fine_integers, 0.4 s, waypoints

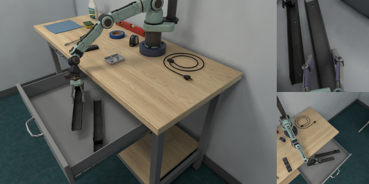R 414 -358 791, 60 17 -79, 27 -96 0, 41. Camera 1168 29 1435, -79 -8 -60, -10 100 -1
41402,-35838,79103,-28575,-3985,-9911,4062

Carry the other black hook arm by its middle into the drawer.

41028,-35359,74707,-28614,-3954,-9938,3083
